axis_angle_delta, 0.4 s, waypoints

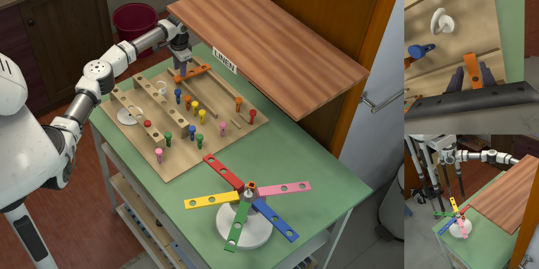R 880 291 76, 0 -1 -100, 12 99 -1, 38. Camera 84 -879 1411, 39 50 -77, 80 -61 1

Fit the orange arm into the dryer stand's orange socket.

position: 0.2 -0.1 -2.8; rotation: 0.74 -0.64 -0.21 0.5
